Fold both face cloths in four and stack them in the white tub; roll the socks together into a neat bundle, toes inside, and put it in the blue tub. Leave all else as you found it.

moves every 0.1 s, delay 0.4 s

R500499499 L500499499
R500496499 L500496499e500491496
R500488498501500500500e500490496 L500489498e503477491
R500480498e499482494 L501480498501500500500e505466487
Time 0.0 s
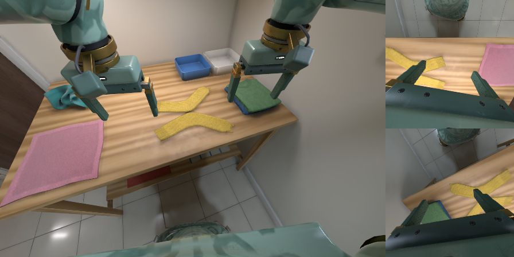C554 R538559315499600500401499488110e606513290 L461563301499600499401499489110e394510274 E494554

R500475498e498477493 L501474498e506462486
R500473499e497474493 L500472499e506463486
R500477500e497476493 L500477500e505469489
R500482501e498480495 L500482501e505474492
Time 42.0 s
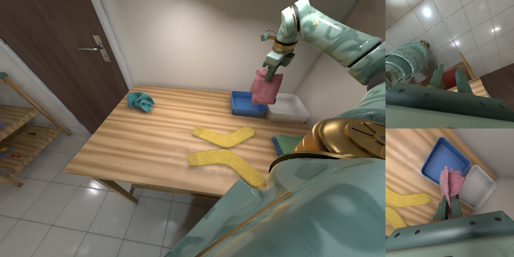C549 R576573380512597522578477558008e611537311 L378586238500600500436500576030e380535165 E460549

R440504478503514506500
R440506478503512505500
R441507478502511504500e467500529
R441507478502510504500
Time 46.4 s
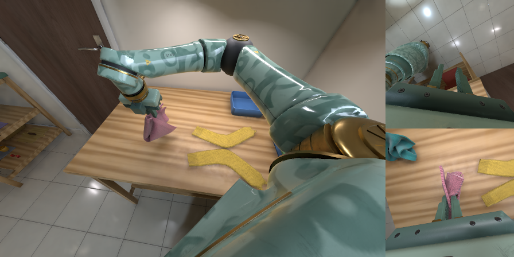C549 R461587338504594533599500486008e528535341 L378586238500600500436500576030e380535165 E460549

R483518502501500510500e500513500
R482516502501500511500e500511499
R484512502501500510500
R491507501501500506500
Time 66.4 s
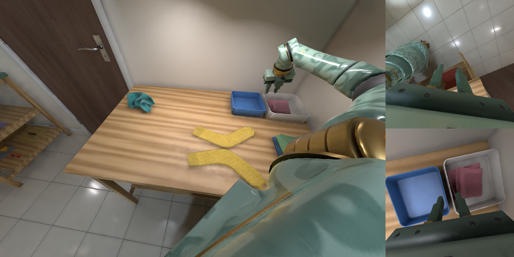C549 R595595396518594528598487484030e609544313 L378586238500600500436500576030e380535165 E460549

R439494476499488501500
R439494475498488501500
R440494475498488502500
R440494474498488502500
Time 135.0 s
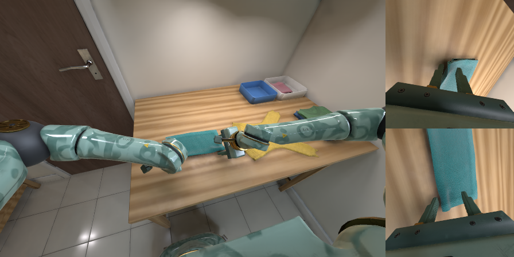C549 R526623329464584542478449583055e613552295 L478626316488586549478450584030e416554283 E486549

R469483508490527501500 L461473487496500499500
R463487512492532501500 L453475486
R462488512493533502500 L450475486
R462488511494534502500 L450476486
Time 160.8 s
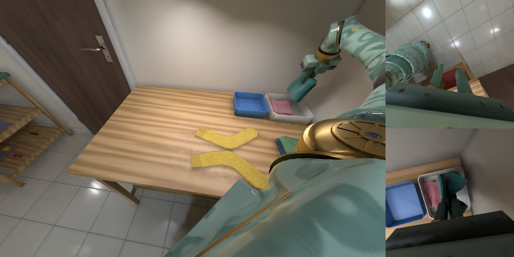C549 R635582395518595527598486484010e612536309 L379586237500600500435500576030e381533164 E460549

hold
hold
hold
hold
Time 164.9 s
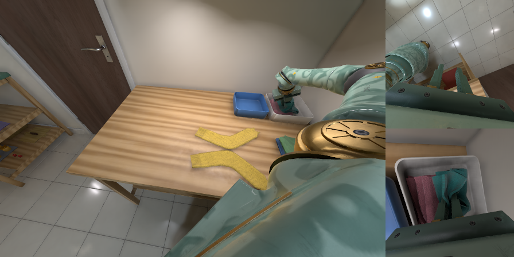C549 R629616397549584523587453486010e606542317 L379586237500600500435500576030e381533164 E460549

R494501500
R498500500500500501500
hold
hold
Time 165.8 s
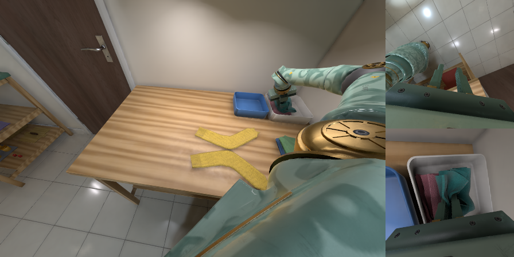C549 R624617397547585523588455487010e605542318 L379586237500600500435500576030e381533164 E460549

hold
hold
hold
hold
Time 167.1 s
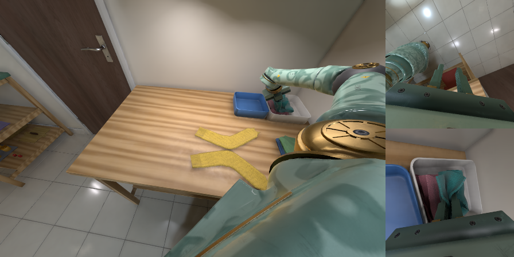C549 R620612397565573520575435490009e602544321 L379586237500600500435500576030e381533164 E460549

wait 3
R495502500
R491504501
R489505502
R491504501500501499500
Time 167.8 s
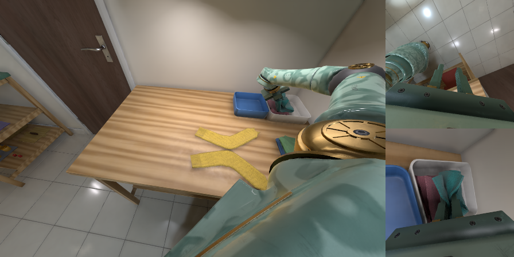C549 R620611398567571520574433490009e601544322 L379586237500600500435500576030e381533164 E460549

R494502500
hold
hold
hold
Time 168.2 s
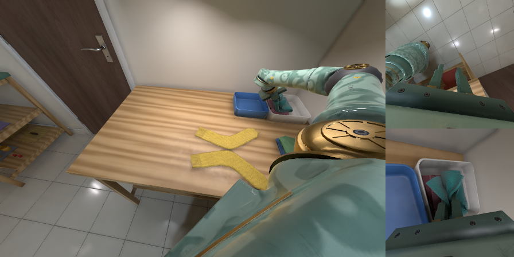C549 R617613398568571520573433490009e599546324 L379586237500600500435500576030e381533164 E460549

hold
hold
hold
R501500500500500500516
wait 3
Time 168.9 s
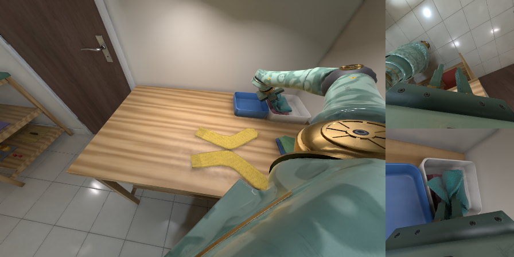C549 R616613398568571520573433489009e599546324 L379586237500600500435500576030e381533164 E460549

hold
hold
R496496500
R489490501
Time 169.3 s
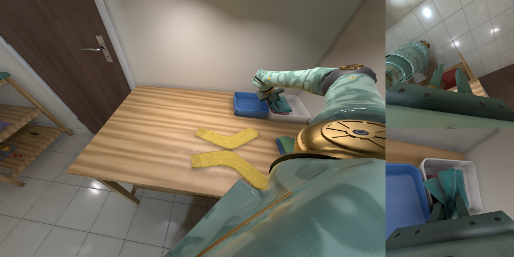C549 R616613398568571520573433490026e599546324 L379586237500600500435500576030e381533164 E460549

R484485502500500501500
R483484502500500503500
R485482502501500506500
R487479501502500511500
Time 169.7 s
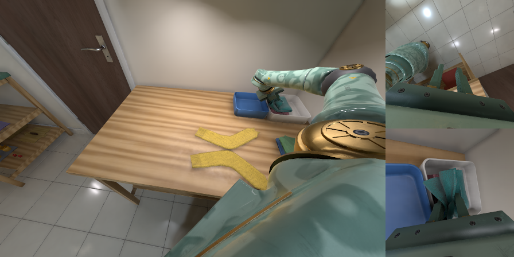C549 R613611399568571520573433489025e598546324 L379586237500600500435500576030e380533164 E460549

R491480499502500515500
R498485497502500517500
R503489498503500518500
R505490498503500518500e516496484
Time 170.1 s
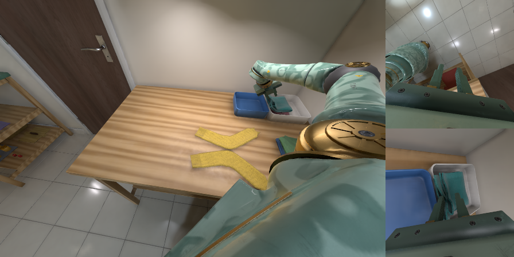C549 R607603399561577521579440489025e600543323 L379586237500600500435500576030e381533164 E460549

R505491497502500516500e513498486
R504493497501500513500e510499489
R503494499501500508500
hold
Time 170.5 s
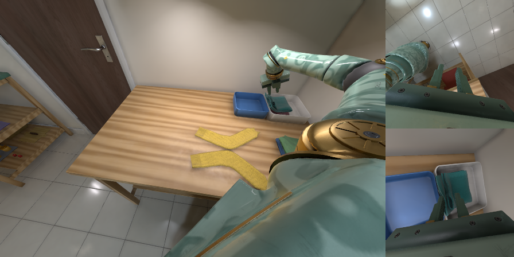C549 R607597398539589524592463487025e606540316 L379585237500600500435500576030e380533164 E460549

hold
R500500500500500500500
hold
hold
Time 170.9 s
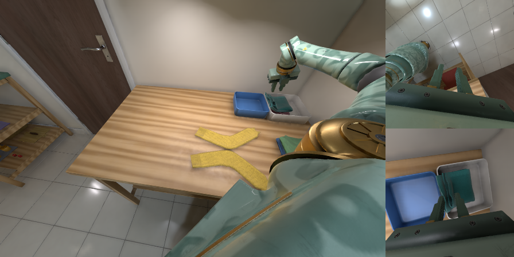C549 R608595398527593525596475487025e609539313 L379585237500600500435500576030e380533164 E460549

hold
R501506501501500504532
R501513502502501509500
R501518502502501512500
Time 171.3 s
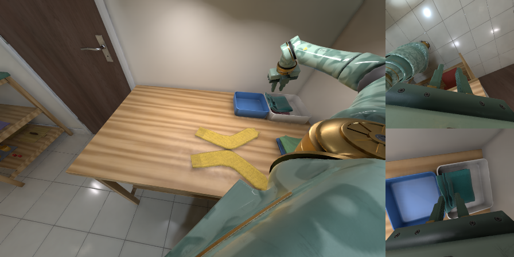C549 R608595398527593525596476487025e609539313 L379585237500600500435500576030e381533164 E460549

R501520502502500513500
R501520502502500510500
R501518501501500507500
R501518500501500505500
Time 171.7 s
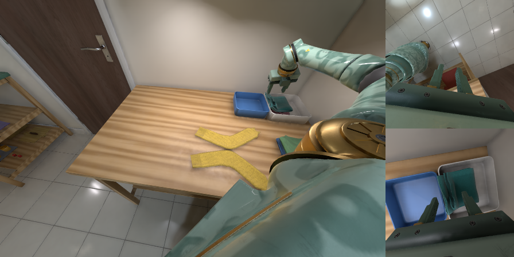C549 R608600399517595527598486486057e610540313 L379585237500600500435500576030e381533164 E460549

R501517500501500504500
R500511500
hold
hold
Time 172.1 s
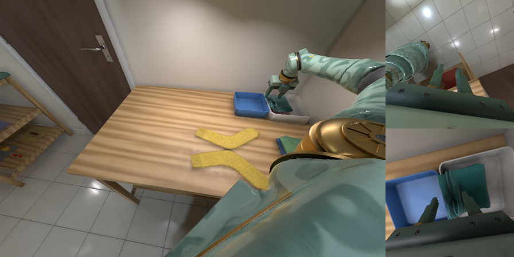C549 R609609399506596529599498486057e609541313 L379585237500600500435500576030e381533164 E460549

hold
R506501498
R511503498
R515503498499500499500
R515502497
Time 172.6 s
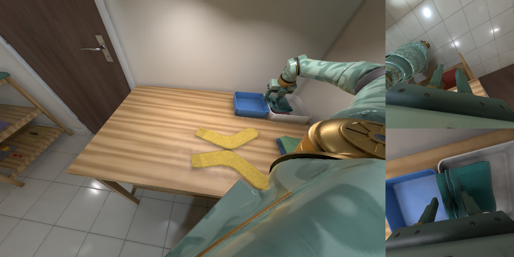C549 R609612400504596529599500486057e609541313 L379585237500600500435500576030e381533164 E460549

R514502497500500500500
R512503498
R509507498
R505509499
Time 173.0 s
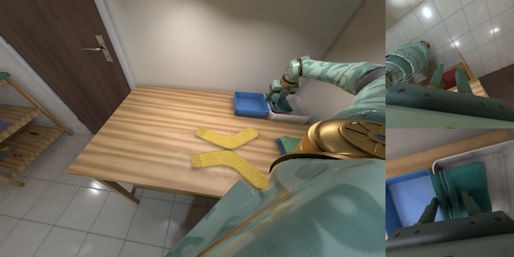C549 R613613399505596528599500486057e609541313 L379585237500600500435500576030e381533164 E460549

R502506499
hold
hold
hold
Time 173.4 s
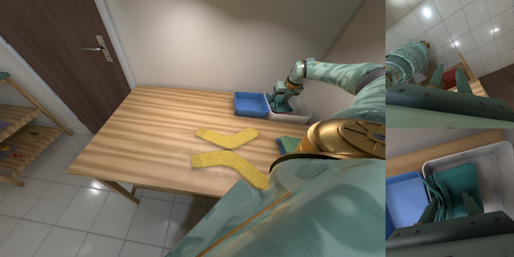C549 R618615398504596529599500486057e609541313 L379585237500600500435500576030e381533164 E460549

R494501501500500500490
R489502502500500500490
R491501501500500500490
R497500500500500500490
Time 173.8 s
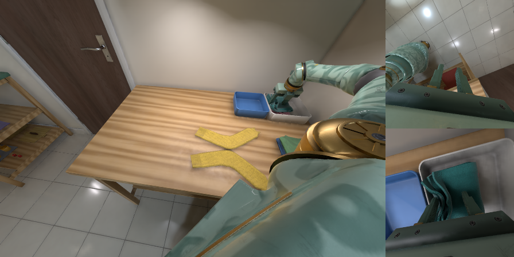C549 R618616398504596529599500486057e609541314 L379585237500600500435500576030e381533164 E460549

R500500500500500500490
R500500500500500500490
R500500500500500500490
R500499499500500500490
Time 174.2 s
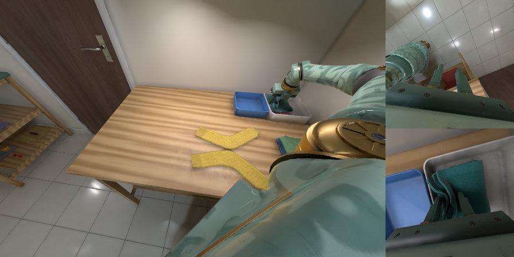C549 R615617399504596529599500486040e609541314 L379585237500600500435500576030e381533164 E460549

R501499499500500500490
R501500500500500500491
R500500500500500500494
R500500500500500500494
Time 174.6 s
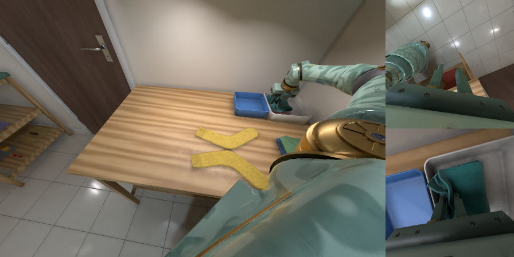C549 R615617399504596529599500486018e608541314 L379585237500600500435500576030e381533164 E460549

R500500500500500500495
R500500500500500500495
R500500500500500500495
R501497499500500499500
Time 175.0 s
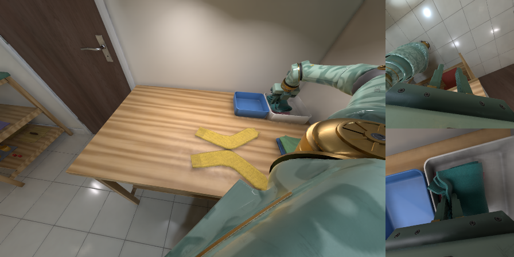C549 R615617399504596529599500486010e608541314 L379585237500600500435500576030e381533164 E460549

R503486498499500495500
R507474498499500490500
R513469497498500485500
R520468496497500479500e503498497
R528470496496500473500
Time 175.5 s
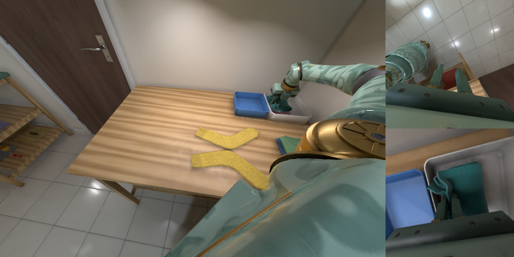C549 R615616398506596528599498486010e609541313 L379585237500600500435500576030e381533164 E460549

R533474496496500470500
R533483495496500470500
R528491496496500473500
R516496498497500483500
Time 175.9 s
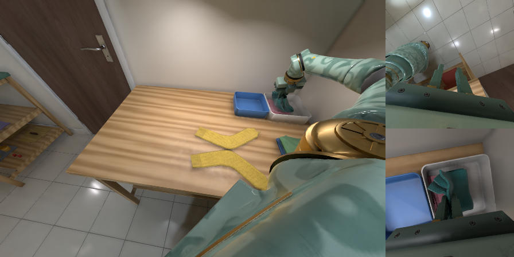C549 R622603397530592525595473487010e610540312 L379585237500600500435500576030e381533164 E460549

R506499499
hold
hold
hold
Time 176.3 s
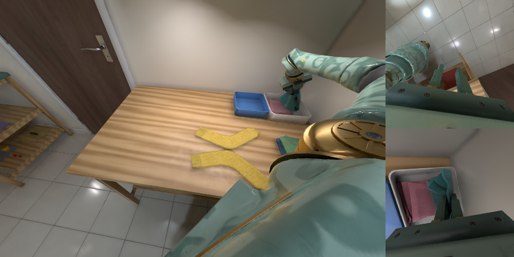C549 R635597395563575521578438489010e609539314 L379585237500600500435500576030e381533164 E460549

R500500500500500499500
hold
R501500499
hold
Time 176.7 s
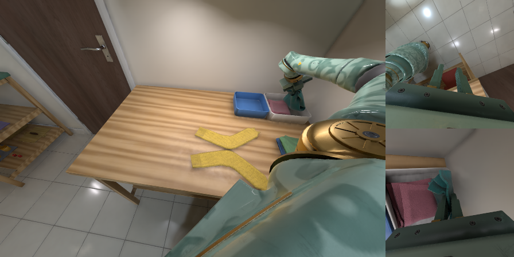C549 R635597395565574520576436489010e608540314 L379585237500600500435500576030e381533164 E460549

hold
R499501500
R495510501500500497500
R490518502499499496500
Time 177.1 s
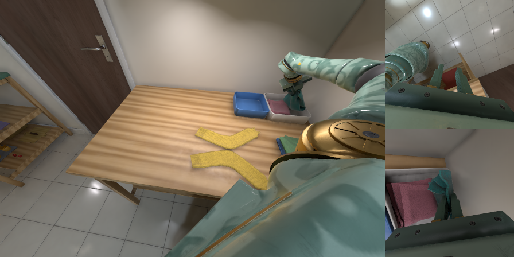C549 R635597395565573520576436489010e608540314 L379585237500600500435500576030e381533164 E460549

R483520503499499497500
R478518503
R478516502
R480516502
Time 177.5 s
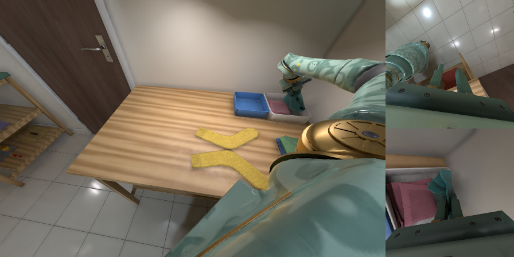C549 R634600396566572520575434489010e607541316 L379585237500600500435500576030e381533164 E460549

R482515502
R486513502
R492508501
hold
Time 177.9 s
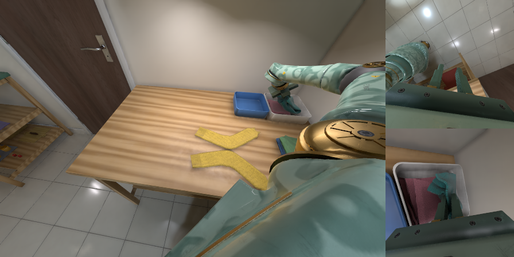C549 R625608397567571520574433490010e603543320 L379585237500600500435500576030e381533164 E460549

hold
hold
hold
hold
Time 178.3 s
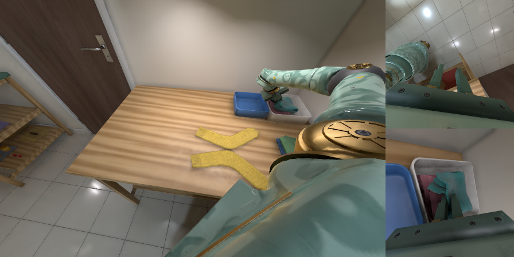C549 R620612397567571520574433490010e601545322 L379585237500600500435500576030e381533164 E460549

R501498500
hold
R500499500
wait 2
R500499500500500500522
hold
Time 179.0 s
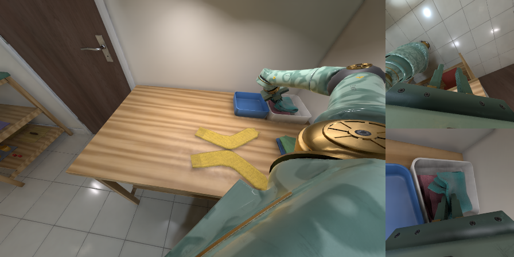C549 R620612398567571520574433490010e601545322 L379585237500600500435500576030e381533164 E460549

hold
hold
hold
hold
R499499499
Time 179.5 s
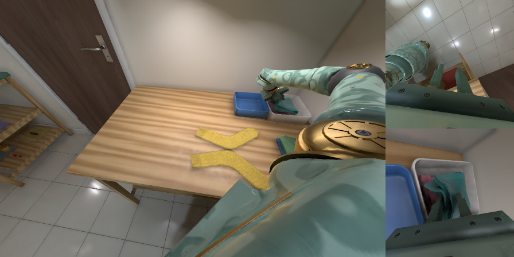C549 R620612398567571520574433490032e601545322 L379585237500600500435500576030e381533164 E460549

R493494500
R487488502501501500500
R484484502501501501500
R483483502501500504500
R484482501501500509500
R485481500502500513500
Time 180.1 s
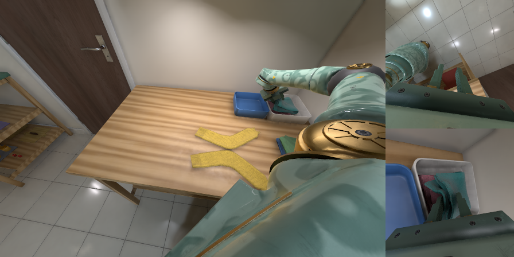C549 R618610398567571520574433490032e600544322 L379585237500600500435500576030e381533164 E460549

R490483499503500516500
R495487499503500517500
R499490499502501518500
R500491498502501517500
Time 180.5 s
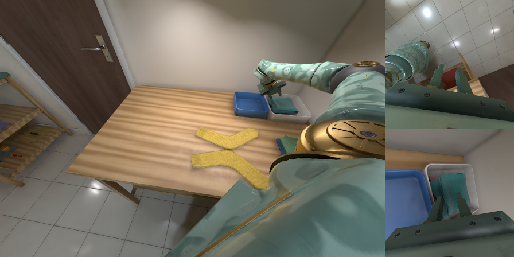C549 R611603398560577521580441489032e603542321 L379585237500600500435500576030e381533164 E460549

R500491498502500514500
R500493498502500511500
R500497499501500506500
hold
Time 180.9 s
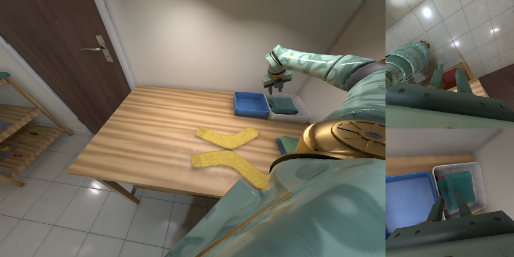C549 R608597398539589524592463486032e608539315 L379585237500600500435500576030e381533164 E460549

R500500500
hold
R498499498
R486496493500500502500e504503497
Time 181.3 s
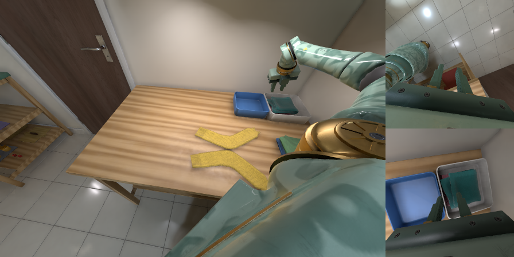C549 R608595398527593526596476486032e609539313 L379585237500600500435500576030e381533164 E460549

R473493487501500505500
R459489480501500508500
R448487475501500509500
R443487472500498509500
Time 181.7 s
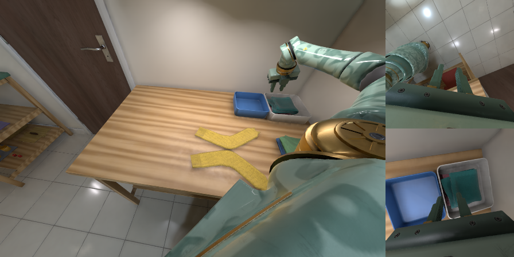C549 R606595396526593526596477486032e610539312 L379585237500600500435500576030e381533164 E460549

R442490470499497508500
R443493468498494506500
R443495467496492503500e495502508
R443497466495490502500e491504513
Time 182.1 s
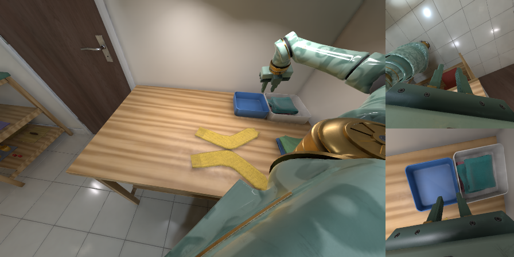C549 R588590388516595528598487486032e612539309 L379585237500600500435500576030e381533164 E460549

R442498465496490502500
R443498465496490502500
R444497465496490502500
R443497465495490502500
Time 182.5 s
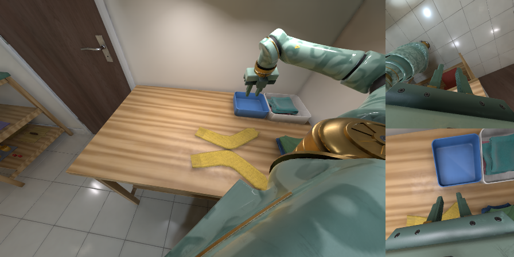C549 R561587372507597525600493498032e611539311 L379585237500600500435500576030e381533164 E460549

R443498465495489501500
R443498465496489501500
R443497465496490502500e458500531
R443497465495490502500e453499530
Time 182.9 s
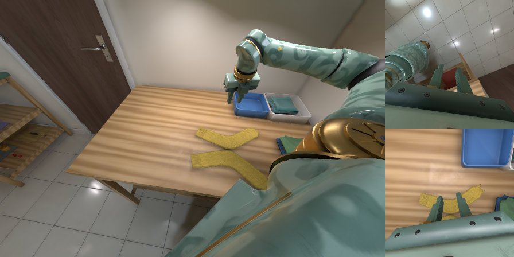C549 R537586357501598521599496513032e603539320 L379585237500600500435500576030e381533164 E460549

R443497465495490502500e449500528
R445498466496490502500e447502524
R450498468496491502500e448501518
R460498474497493502500
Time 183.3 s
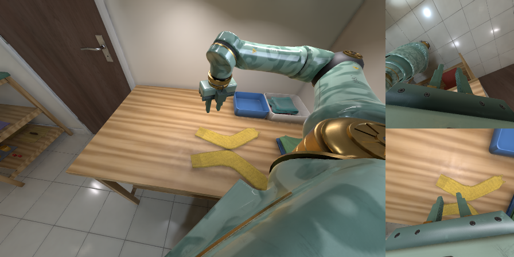C549 R516585344498599516597498526032e591540330 L379585237500600500435500576030e381533164 E460549

R471499482498494501500
R484500490
R495500496499499501500
R500499499
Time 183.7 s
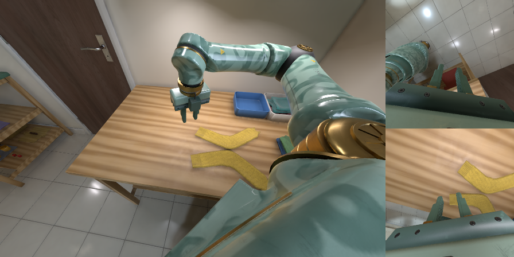C549 R492584329494599510592501540032e565540341 L379585237500600500435500576030e381533164 E460549

hold
B500500499
B501503492
B503509478
